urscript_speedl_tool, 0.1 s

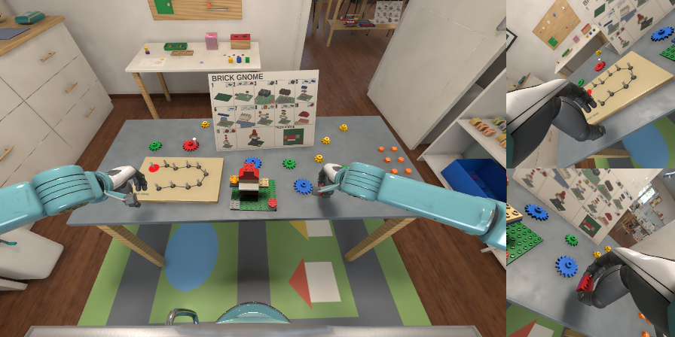R 226 542 345, 0 100 0, 12 0 99, 26, tips 15 26 124, 25 66 126, 7 68 125. L -321 487 290, 0 100 0, 15 0 -99, 38, tips 15 -20 125, 24 -73 125, 7 -73 125. Base. Head 0 52. Camera 630, 0 78 62, 100 0 0

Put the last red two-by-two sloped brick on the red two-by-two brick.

speedl(in_tool([0.226, 0.004, -0.127, -0.01, 0.00, -0.13]), a=5) # right
rq_move(224) # right
set_thumb([0.000, 0.000, 0.000]) # right
set_index([0.000, 0.000, 0.000]) # right
set_middle([0.000, 0.000, 0.000]) # right
speedl(in_tool([0.000, 0.000, 0.000, 0.00, 0.00, 0.00]), a=5) # left
rq_move(154) # left
set_thumb([0.000, 0.000, 0.000]) # left
set_index([0.000, 0.000, 0.000]) # left
set_middle([0.000, 0.000, 0.000]) # left
set_base([0.000, 0.000, 0.00])
set_head([0.00, 0.00])
